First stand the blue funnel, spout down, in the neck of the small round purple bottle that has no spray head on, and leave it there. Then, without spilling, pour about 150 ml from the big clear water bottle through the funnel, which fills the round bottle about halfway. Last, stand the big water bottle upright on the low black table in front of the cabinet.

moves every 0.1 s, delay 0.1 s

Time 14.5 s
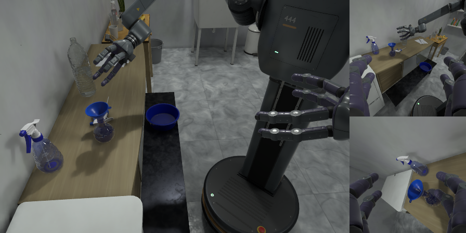C542 R429624452447529420467579551124t523428676i522571676m478571676r478428676e530535551 L564586353432532566568492573151t522588676i522412676m478412676r478588676e681633347

R497502519482497496500
R497503519482498495500
R497504519483499494500
R497504519483500493500e492519502
R497505519483500493500
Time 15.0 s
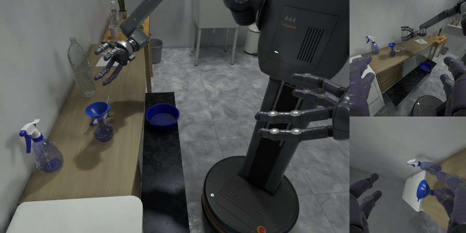C542 R427625463452506413474594521124t523428676i522571676m478571676r478428676e526543552 L564586353432532566568492573151t522588676i522412676m478412676r478588676e681633347

R497505518483501492500
R497506519484502490500
R497506519485502490500
R497507518485502490500
R497507518486503489500
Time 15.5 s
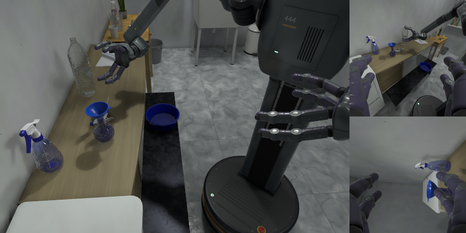C542 R425627473449488415492599491124t523428676i522571676m478571676r478428676e522551552 L564586353432532566568492573151t522588676i522412676m478412676r478588676e681633347

R497507518486503488500
R497507518486503488500
R496507517486504489500
R495506516486504489500e498508500
R495506516486504488500e498508500
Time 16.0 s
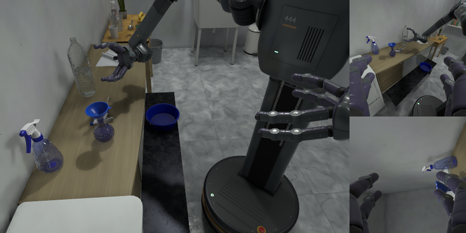C542 R423630483441479422512593465124t523428676i522571676m478571676r478428676e518555551 L564586353432532566568492573151t522588676i522412676m478412676r478588676e681633347

R494506515486505488500e498507500
R494506515486505489500
R494506515487505489500
R493507515487505488500
R493506514487506488500
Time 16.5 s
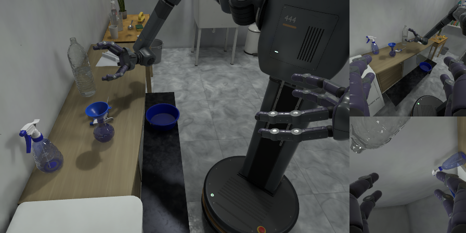C542 R419634492430475434528576441124t523428676i522571676m478571676r478428676e517559551 L564586353432532566568492573151t522588676i522412676m478412676r478588676e681633347

R492506514487506488500
R492506514487506488500
R492506513488506488500
R491506512488506488500
R490506513488507487500
